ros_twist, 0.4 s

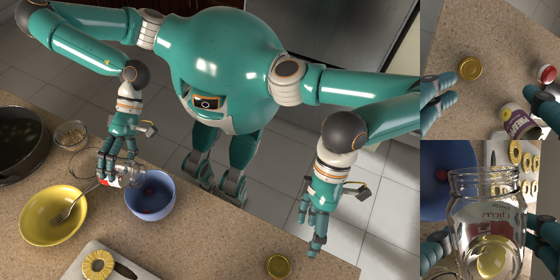R 511 -28 148, 73 16 -67, 67 7 74, 62, tips 0 -42 145, 12 38 146, -12 38 146. L 444 425 173, 41 11 -91, 85 31 42, 72, tips 0 45 146, 12 -44 147, -12 -44 147. Camera 750 369 816, -52 -30 -80, -49 87 -1

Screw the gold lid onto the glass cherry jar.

right_twist: {linear: {x: 0.016, y: 0.142, z: 0.017}, angular: {x: 0.53, y: 0.19, z: -0.36}}
right_gripper: {position: 0.048}
right_thumb: {thumb_x: 0.000, thumb_y: 0.000, thumb_z: 0.000}
right_index: {index_x: 0.000, index_y: 0.000, index_z: 0.000}
right_middle: {middle_x: 0.000, middle_y: 0.000, middle_z: 0.000}
left_twist: {linear: {x: 0.031, y: 0.003, z: -0.033}, angular: {x: -0.25, y: 0.09, z: 0.54}}
left_gripper: {position: 0.072}
left_thumb: {thumb_x: 0.000, thumb_y: 0.000, thumb_z: 0.000}
left_index: {index_x: 0.000, index_y: 0.000, index_z: 0.000}
left_middle: {middle_x: 0.000, middle_y: 0.000, middle_z: 0.000}
